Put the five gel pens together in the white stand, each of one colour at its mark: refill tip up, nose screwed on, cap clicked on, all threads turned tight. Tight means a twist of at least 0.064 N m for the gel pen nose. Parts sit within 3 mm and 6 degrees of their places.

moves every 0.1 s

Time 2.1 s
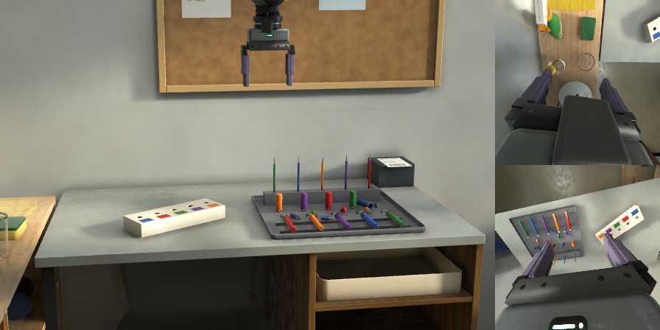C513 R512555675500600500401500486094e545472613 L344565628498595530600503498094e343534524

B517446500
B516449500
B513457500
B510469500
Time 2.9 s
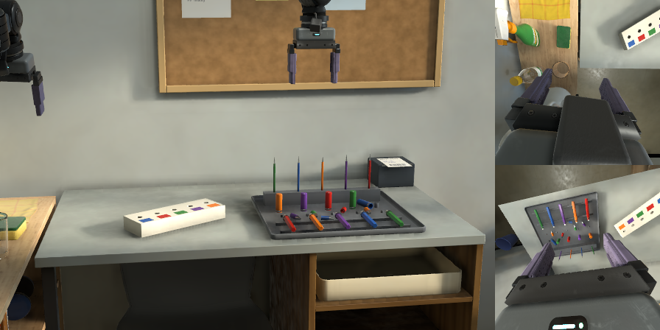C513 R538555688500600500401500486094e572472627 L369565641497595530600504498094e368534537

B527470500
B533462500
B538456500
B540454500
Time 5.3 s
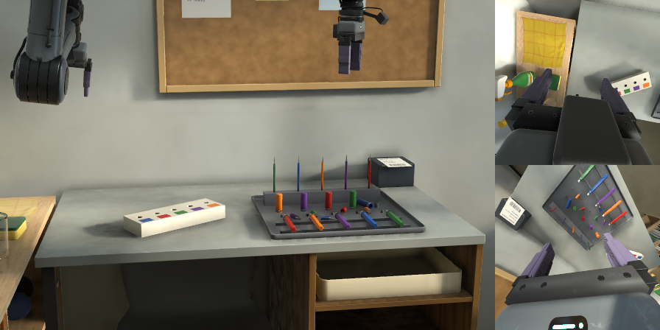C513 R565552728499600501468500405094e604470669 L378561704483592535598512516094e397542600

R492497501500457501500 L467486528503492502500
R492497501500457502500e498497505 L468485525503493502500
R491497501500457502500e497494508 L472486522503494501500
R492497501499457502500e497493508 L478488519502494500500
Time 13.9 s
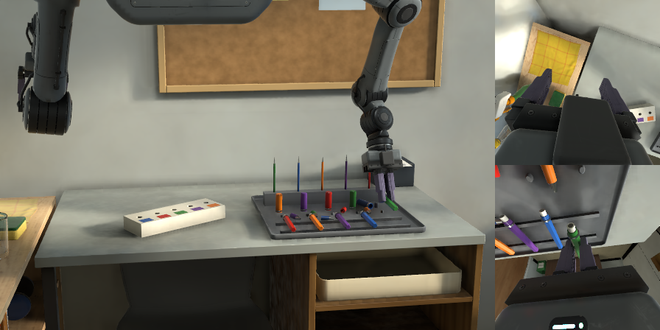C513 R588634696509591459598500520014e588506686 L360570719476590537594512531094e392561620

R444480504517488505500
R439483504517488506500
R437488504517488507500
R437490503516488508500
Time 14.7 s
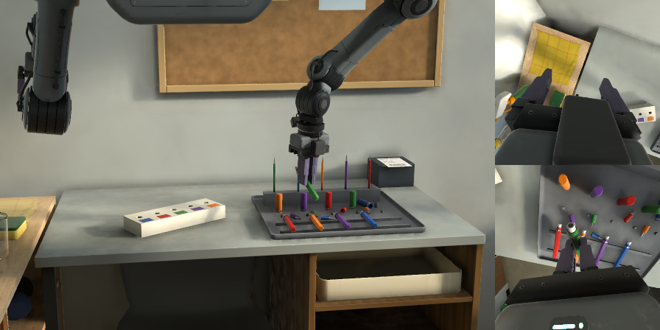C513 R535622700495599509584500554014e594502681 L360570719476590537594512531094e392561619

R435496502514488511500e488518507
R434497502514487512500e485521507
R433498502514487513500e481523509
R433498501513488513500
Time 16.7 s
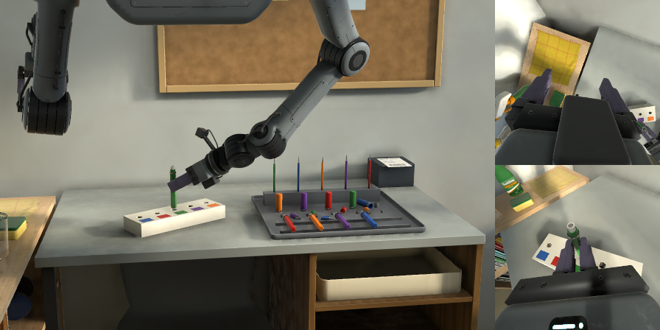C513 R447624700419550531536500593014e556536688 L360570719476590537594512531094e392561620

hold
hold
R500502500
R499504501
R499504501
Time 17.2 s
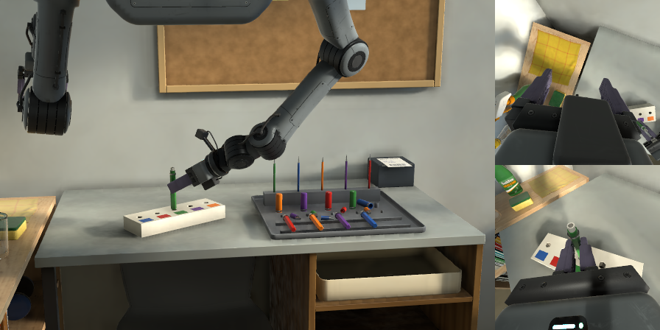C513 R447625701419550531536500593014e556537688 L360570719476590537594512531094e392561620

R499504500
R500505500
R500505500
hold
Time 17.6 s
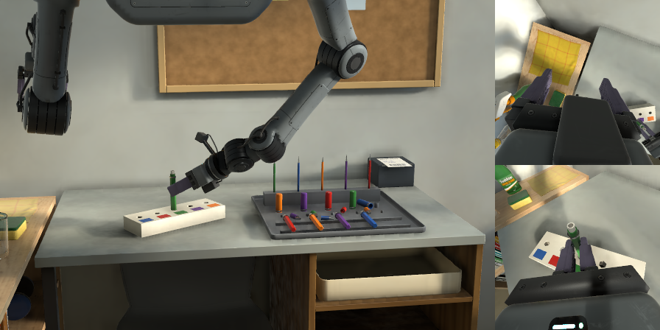C513 R447627700419550531536500593014e555538687 L360570719476590537594512531094e392561620

hold
hold
hold
R500505500
R500509500
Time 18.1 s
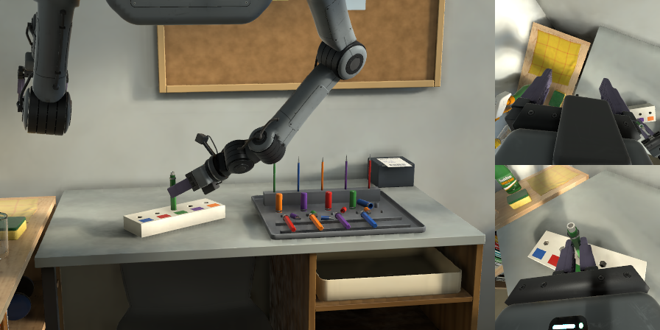C513 R447629700419550531536500593014e554538687 L360570719476590537594512531094e392561620

R500512500
R500512501
R500510500
R500507500
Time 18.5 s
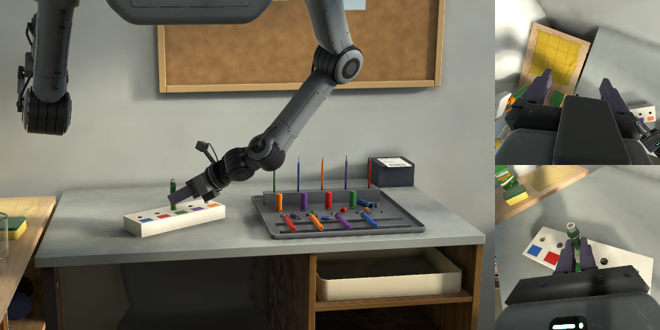C513 R447633700419550531536500593014e552541685 L360570719476590537594512531094e392561620

hold
hold
R500502501500500499510
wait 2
R500501500500500500500
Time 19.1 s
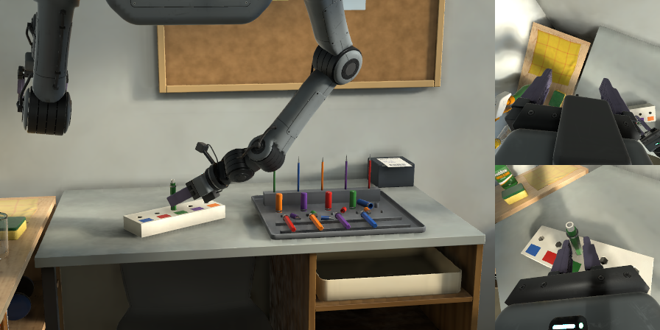C513 R447634701419550531536500593024e551541685 L360570719476590537594512531094e392561620

hold
hold
R500500500
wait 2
R504494499
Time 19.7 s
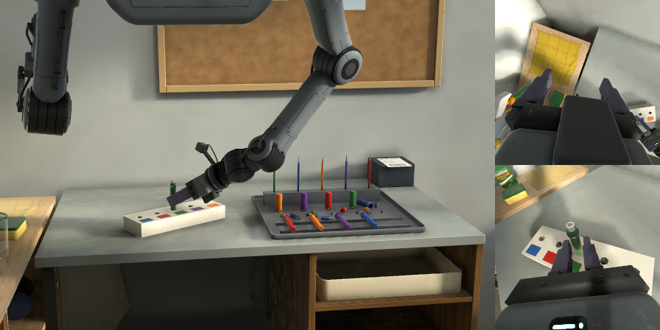C513 R447634700419550531536500593024e551541684 L360570719476590537594512531094e392561620

R509488497
R517484495
R522482493500501499500
R532488494498504495500
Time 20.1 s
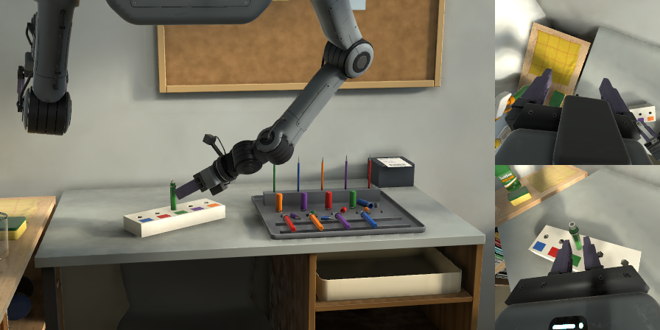C513 R452628699420550531536500593024e560536686 L360570719476590537594512531094e392561620

R542498495495508491500
R548504496492514485500e527483497
R549506496489518481500
R549507496486520479500
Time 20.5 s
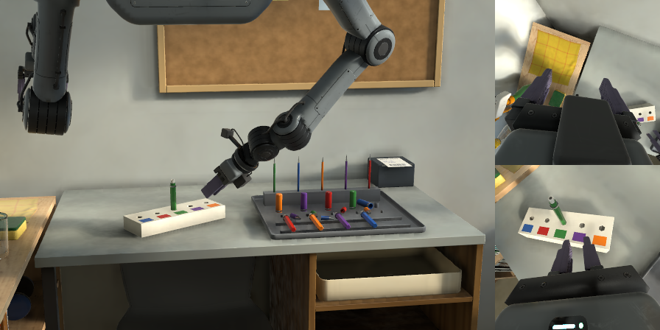C513 R474628697439570538554500584024e572529684 L360570719476590537594512531094e392561620

R550508494483521479500
R550508493482521481500
R550508493481521482500
R549508493479521483500e505489505
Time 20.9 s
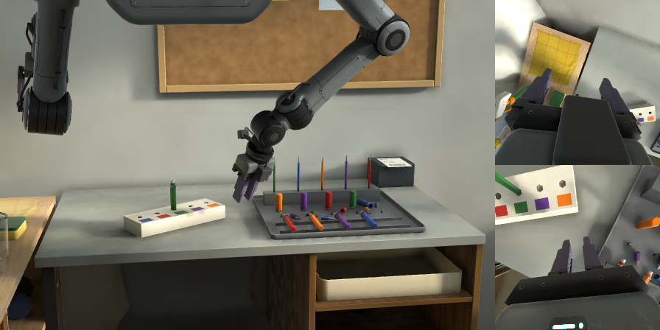C513 R496631693474592530578501563024e580523683 L360570719476590537594512531094e392561620

R547507493478521485500e499493507
R544507493477522487500e495498507
R541508490475522488500
R533506491476520490500
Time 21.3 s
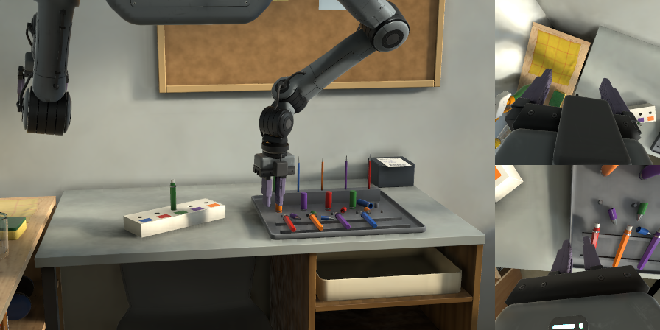C513 R513634690496600506592501539024e579521685 L360570719476590537594512531094e392561620

R526505492478518493500
R517505494483513495500
R510505496488509497500
R504503498
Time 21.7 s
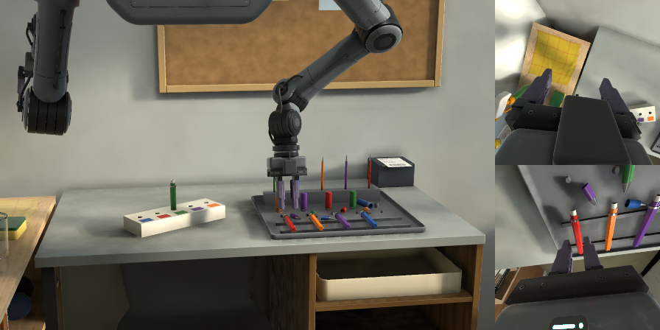C513 R523636687503597476599500515024e576522687 L360570719476590537594512531094e392561620

hold
hold
hold
hold
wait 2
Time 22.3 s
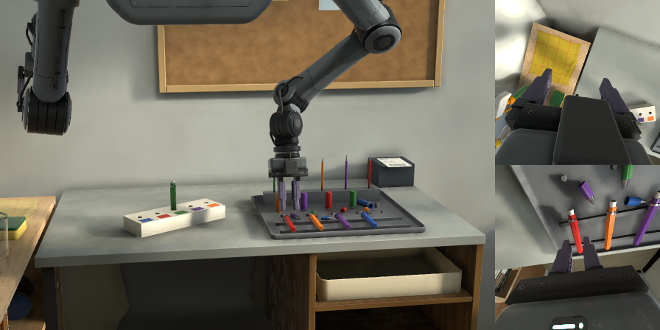C513 R524636687504597475599500514024e576522687 L360570719476590537594512531094e392561620

R499506499
R498512499
R498516499
R499517500
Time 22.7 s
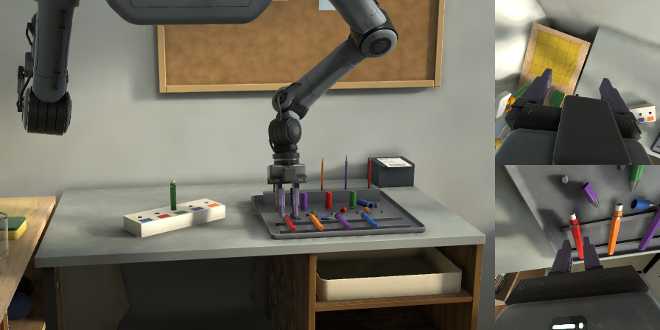C513 R523642687504597475599500514024e573525687 L360570719476590537594512531094e392561620

R501515500
R500511500
R500506501500500500500
R500503500
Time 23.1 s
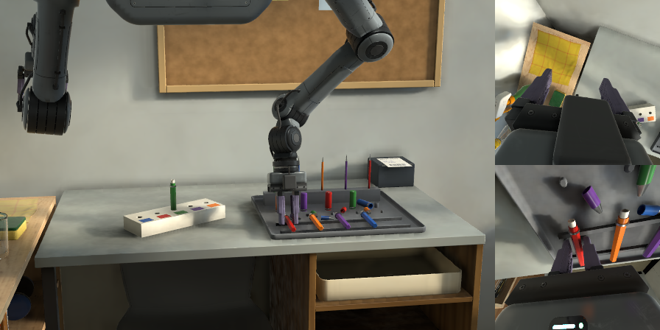C513 R523646687504597474599500514024e571527687 L360570719476590537594512531094e392561620

hold
hold
R500500500500500500476
hold
hold
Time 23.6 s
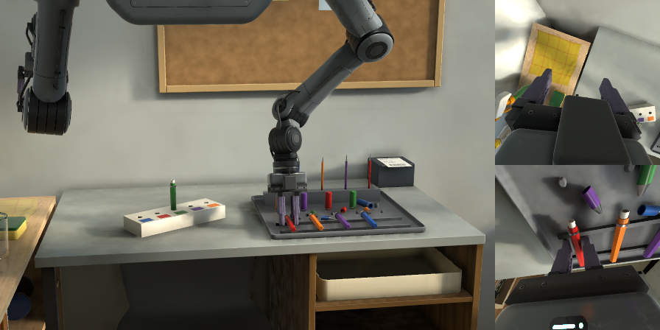C513 R523646687504597474599500514017e571527687 L360570719476590537594512531094e392561620

hold
hold
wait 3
R500493500500500500504
R499484500
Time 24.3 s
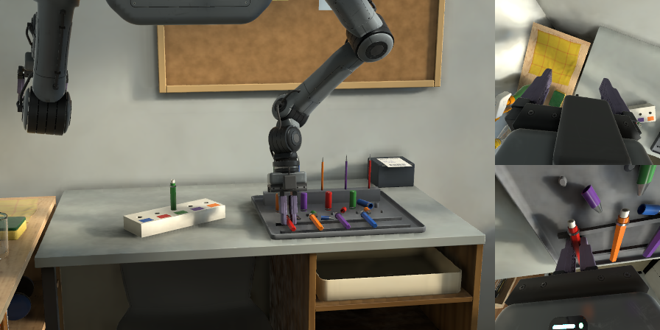C513 R523646687504597474599500514014e572527687 L360570719476590537594512531094e392561620

R499475502504497501500
R497469504510494502500
R491462504515490503500
R482457505519486505500
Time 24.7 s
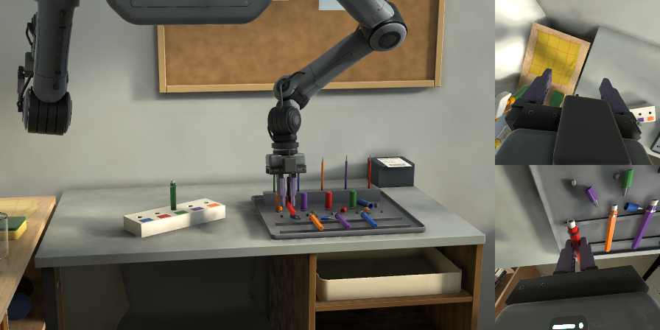C513 R522634688503599485598500521014e580520685 L360570719476590537594512531094e392561620

R470456506521485506500
R460459506521485508500
R450464506521485509500e501498502
R447470506520486510500e495502504
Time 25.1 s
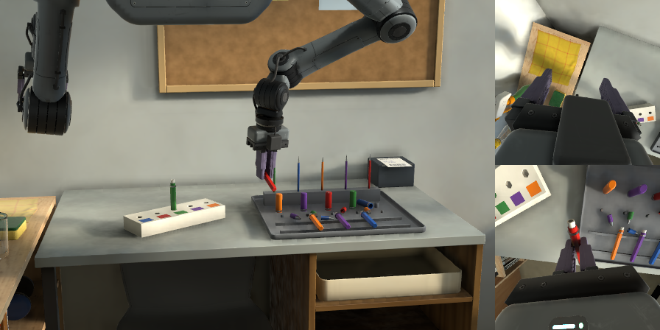C513 R508615690493599515591500542014e583516685 L360570719476590537594512531094e392561620

R447479505517487510500e493505504
R450485504515488510500e490506506
R452490503514488511500
R452494504513489511500
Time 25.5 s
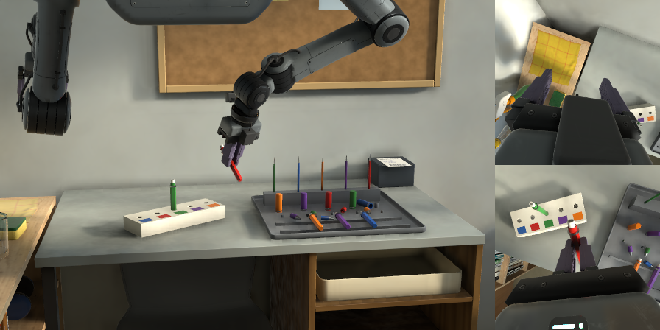C513 R485607692474590536581500559014e578519688 L360570719476590537594512531094e392561620

R453496504513489511500e473517510
R448500504514488513500e467524506
R443506503515487515500e460527505
R441512503515486516500e463532495
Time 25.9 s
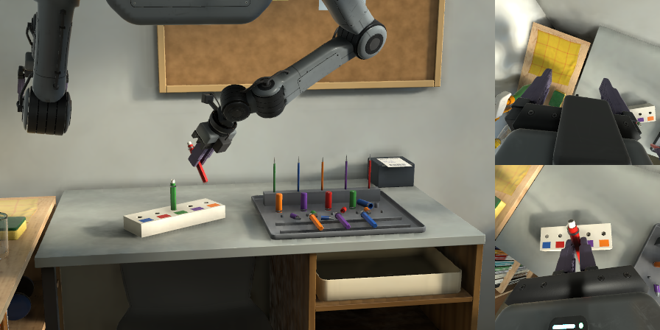C513 R463606693452575545569501572014e564528691 L360570719476590537594512531094e392561620

R446517502515485517500e468532488
R457522500513486518500
R466524500512486519500e475524485
R476524499511486517500e482524480
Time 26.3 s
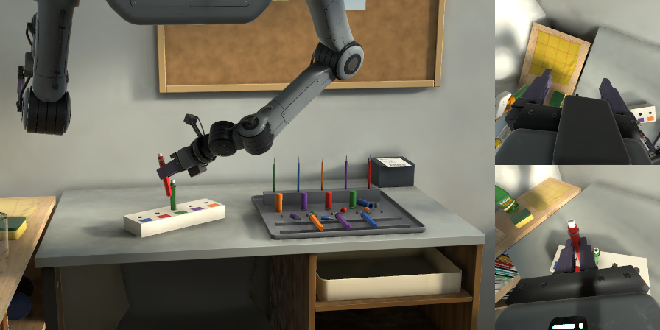C513 R440615694423547544550501586014e552540686 L360570719476590537594512531094e392561620

R486522498508488515500e485521480
R493517498506491512500
R497513499504494508500
R499508499502496504500
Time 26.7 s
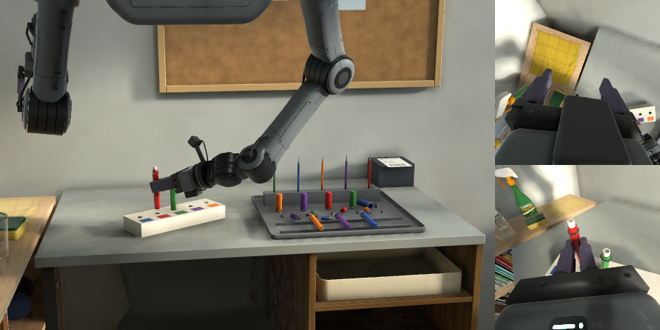C513 R436622693412529537538500592014e546547679 L360570719476590537594512531094e392561620

hold
R500501500500500500500
R500500500
hold
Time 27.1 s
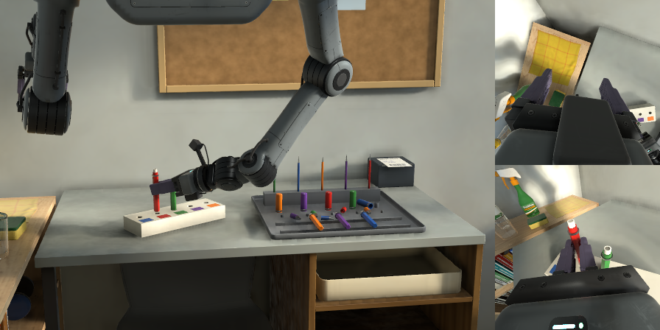C513 R436623693410526535536500593014e545547678 L360570719476590537594512531094e392561620

hold
hold
hold
R500502500
R500504500
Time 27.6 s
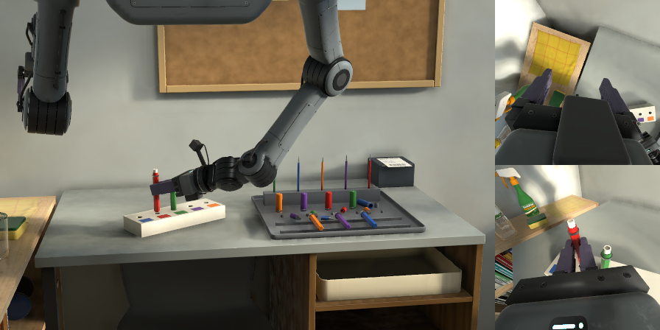C513 R436624693410526535536500593014e545547678 L360570719476590537594512531094e392561620

R500504500
R500504500
R500505500
R499506500
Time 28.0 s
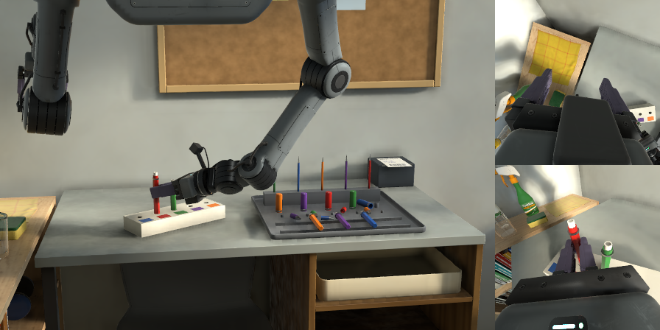C513 R436626693410526535536500593014e544548677 L360570719476590537594512531094e392561620

hold
hold
hold
hold
R500504501
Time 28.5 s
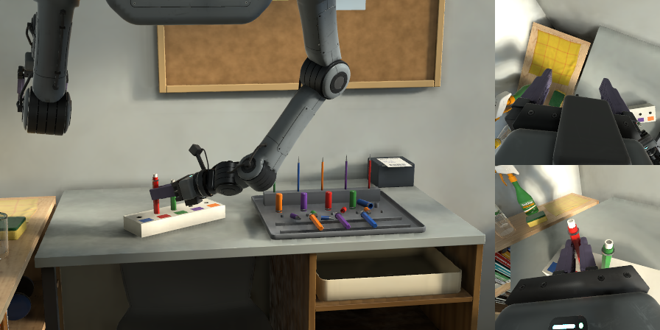C513 R436627693410527535536500593014e543549677 L360570719476590537594512531094e392561620

R500509501
R500512500
R500512500
R500510501
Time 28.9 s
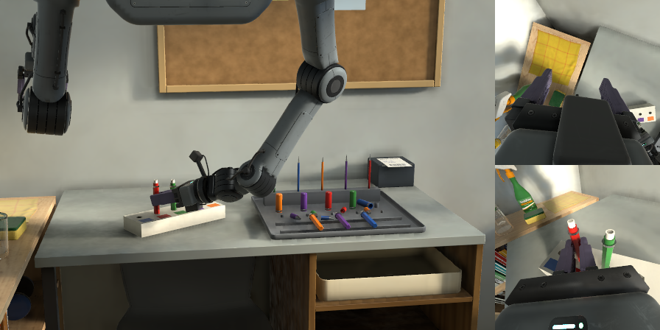C513 R436631693410526535536500593014e541551674 L360570719476590537594512531094e392561620

R500506501
R500503501
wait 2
R500501501500500500510
hold
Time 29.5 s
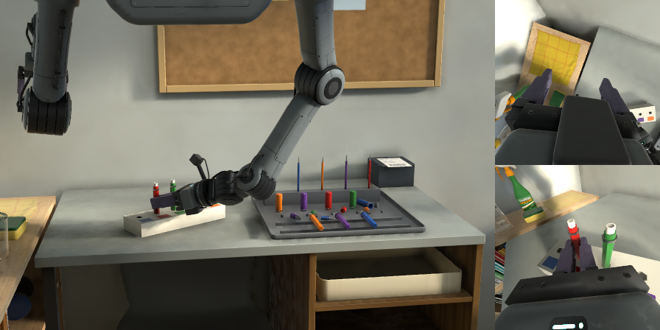C513 R436633693410526535536500593014e540552673 L360570719476590537594512531094e392561620

hold
hold
hold
hold
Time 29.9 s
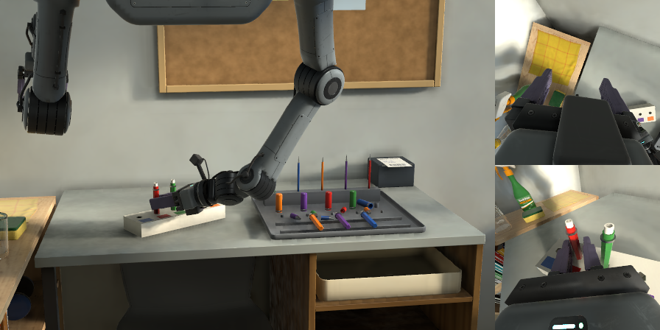C513 R436633693410526535536500593024e540552673 L360570719476590537594512531094e392561620

hold
R500500499
hold
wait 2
R505495498
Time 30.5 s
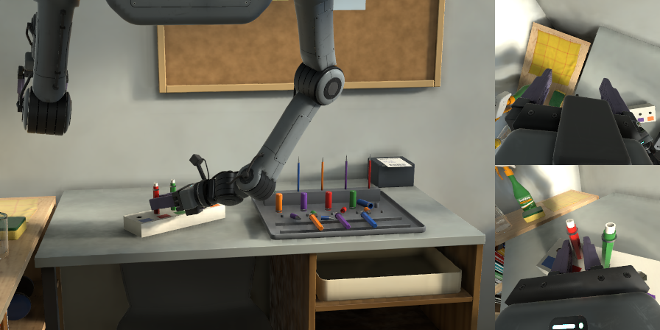C513 R436633693410526535536500593024e540552672 L360570719476590537594512531094e392561620

R512490496
R520486495
R527485494500501499500
R538491497498504495500e539486501
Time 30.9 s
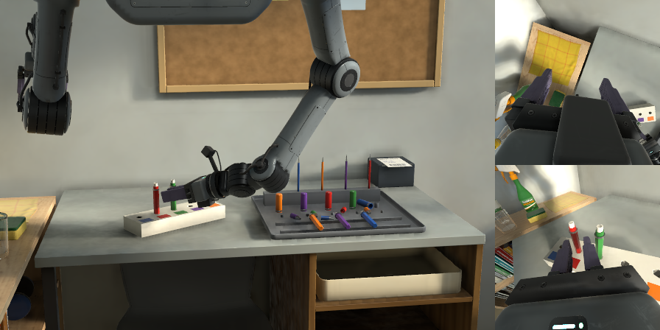C513 R446627690411528536538500593024e549548676 L359570719476590537594512531094e392561620

R548498501495507490500
R556503503492512485500
R561505504489516480500
R563506503486517478500
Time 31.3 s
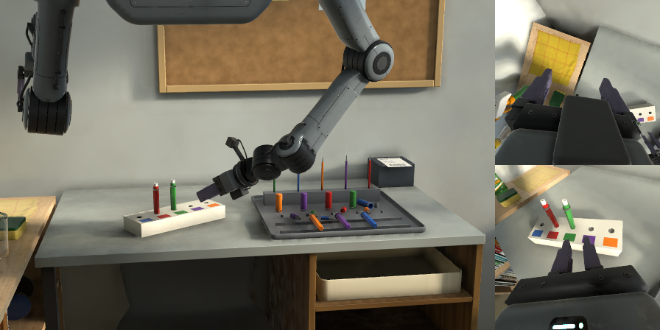C513 R472628692430555546555501583024e569539675 L360570719476590537594512531094e392561620

R564506503484517479500
R564507503483518480500e531471501
R564508501481518480500
R563508500479518481500
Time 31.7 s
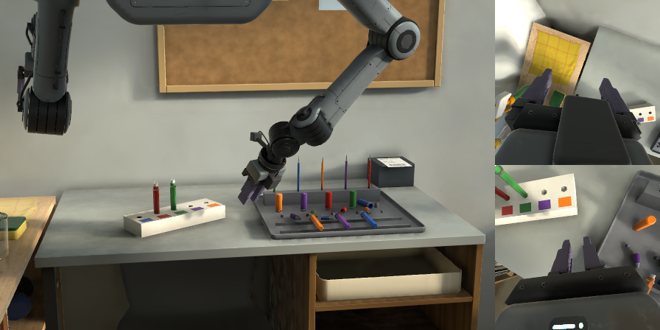C513 R500631692463583541575501566024e583526675 L360570719476590537594512531094e392561620

R563507500478518483500
R558507499478518485500
R553506498477518486500
R548506497475518488500
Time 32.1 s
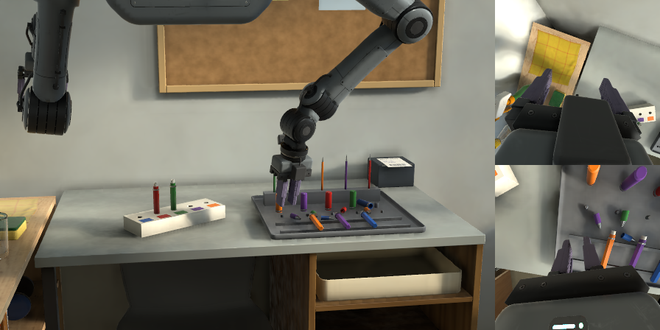C513 R524634692491598517590501543024e591516675 L360570719476590537594512531094e392561620

R544506497474518489500
R536505496474518490500
R528504496476516493500e485502518
R519504496482512495500
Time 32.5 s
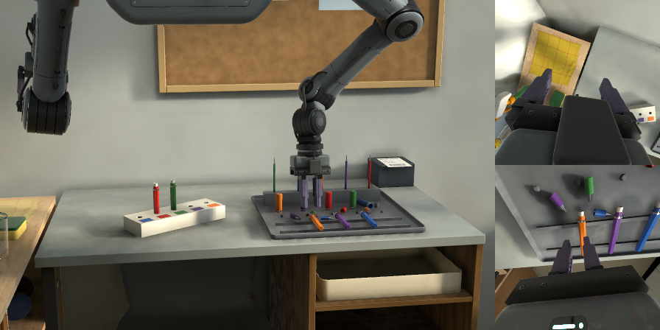C513 R539635690503598483598501520024e587515681 L360570719476590537594512531094e392561620

R512504497488508497500
R505503498493505499500
hold
hold
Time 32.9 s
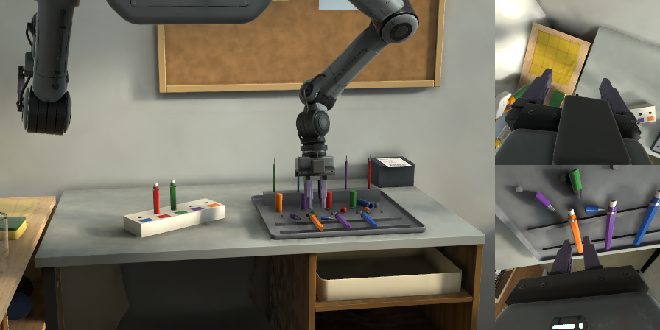C513 R541636689503597474599500514024e585516683 L360570719476590537594512531094e392561619

hold
hold
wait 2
R500506499
R499512499
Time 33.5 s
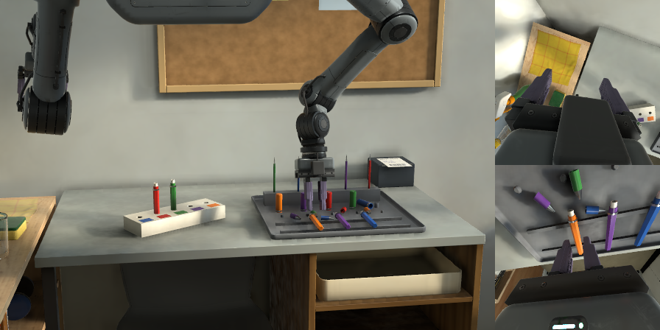C513 R541638689503597474599500514024e584517683 L360570719476590537594512531094e392561620

R499516499
R499517500
R500515500
R500511500
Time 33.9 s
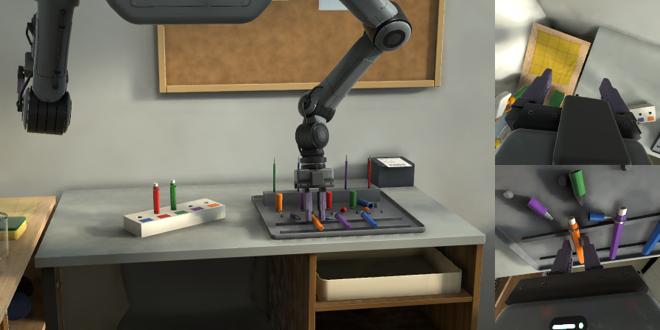C513 R541645689503597474599500514024e581521684 L360570719476590537594512531094e392561620

R500507500
R500504500
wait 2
R500500500500500500476
hold
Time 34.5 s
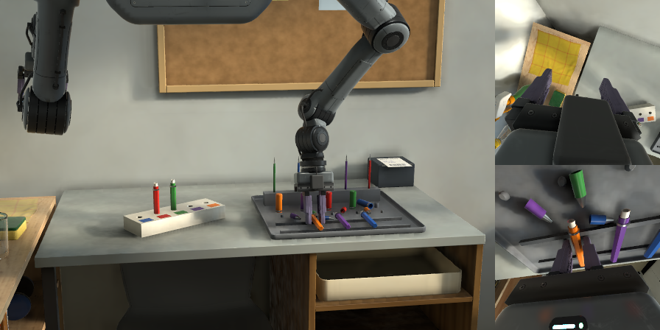C513 R541646689503597474599500514024e580522684 L360570719476590537594512531094e392561620

hold
hold
hold
hold
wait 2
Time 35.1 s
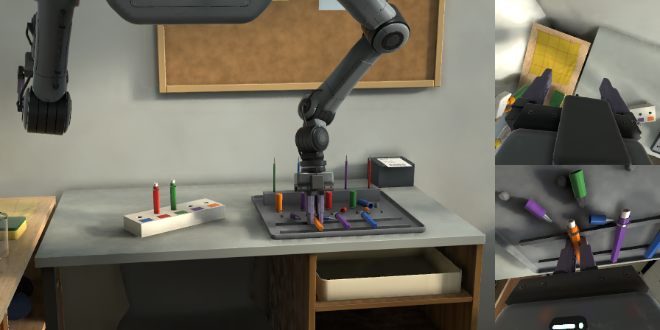C513 R541646689503597474599500514014e580522684 L360570719476590537594512531094e392561620

R500492500500500500504
R499484501501499500500
R496477504506496500500
R490474506511491502500
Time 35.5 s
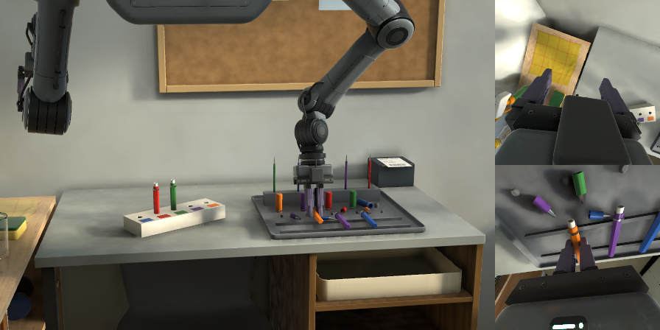C513 R540642690504597476599500515014e583518683 L360570719476590537594512531094e392561620

R477474513519486505500
R464475519524483508500
R454479521526482510500
R449483522526482511500e505499494
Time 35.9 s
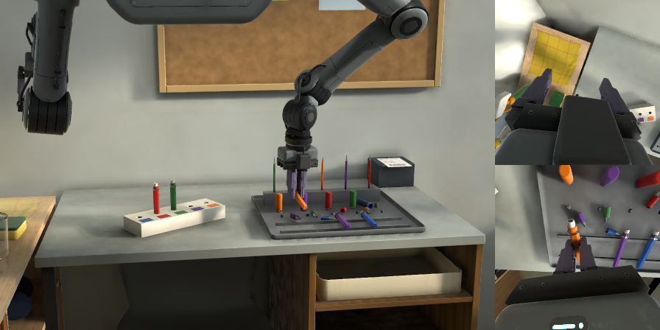C513 R525629697495599511592501540014e590513679 L360570719476590537594512531094e392561620

R447487522525482513500e501504496
R445488523525481516500e496510497
R445491522523481517500
R444492522522482518500
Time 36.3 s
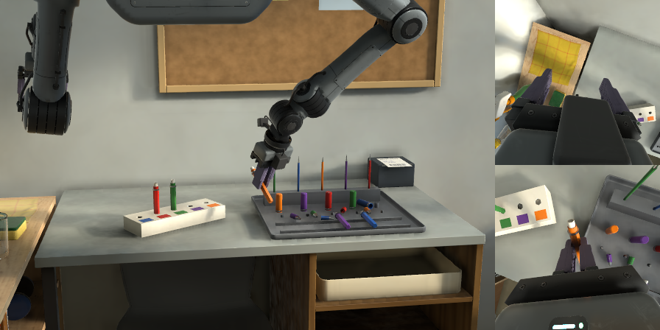C513 R505625705471588537579501561014e588517679 L360570719476590537594512531094e392561620

R445494520521482520500
R448496518520482521500
R453497515518482522500
R458498512516482523500
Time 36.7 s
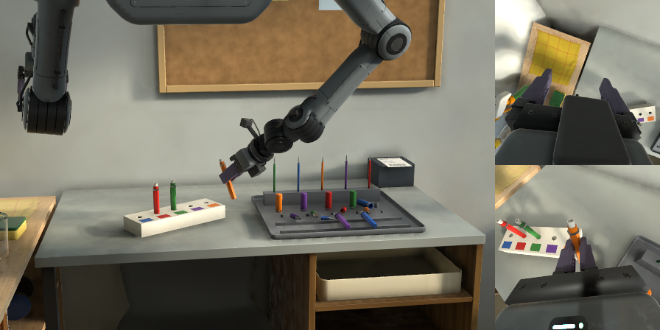C513 R479622715433558547557500582014e578527680 L360570719476590537594512531094e392561620

R466500508513484521500
R474502505510486518500
R483504502507489514500
R491505501504493509500
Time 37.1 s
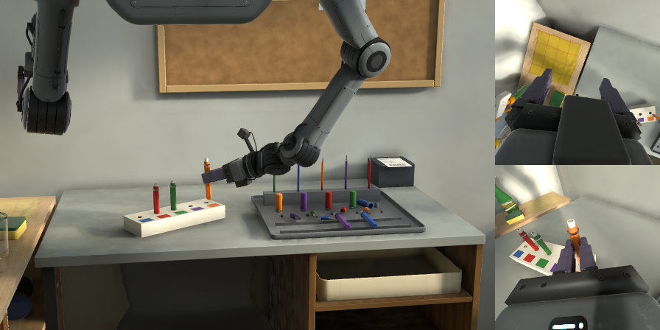C513 R467623717412530537539500592014e567537679 L360570719476590537594512531094e392561620

R496503500502497504500
R499501500
hold
hold
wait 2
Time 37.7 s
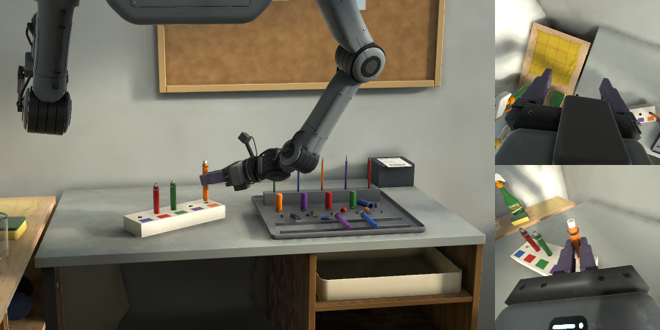C513 R466624717410526535536500593014e564539679 L360570719476590537594512531094e392561620

hold
R500502500
R500504500
R500504499
R500504500
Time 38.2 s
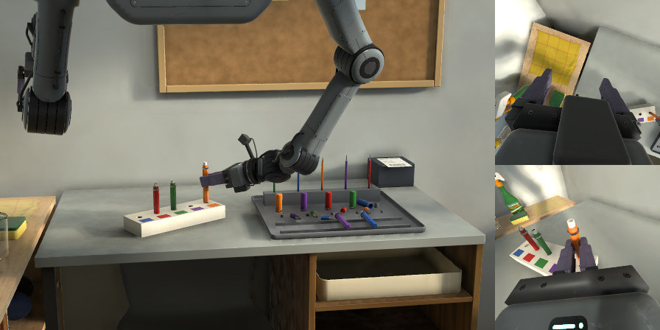C513 R467625717410526535536500593014e564540678 L360570719476590537594512531094e392561620

R500505500
R499505500
hold
hold
